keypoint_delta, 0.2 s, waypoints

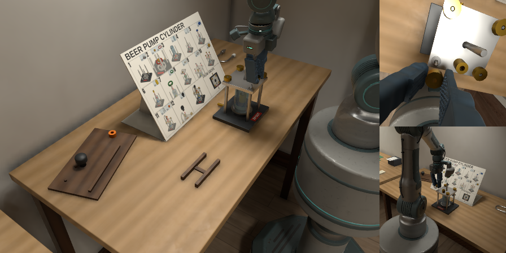R 205 504 884, 9 99 8, 56 -12 82, 23. Base. Camera 695, 0 62 78, 100 0 0

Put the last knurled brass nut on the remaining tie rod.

R498504502503499507496500498 B500501500
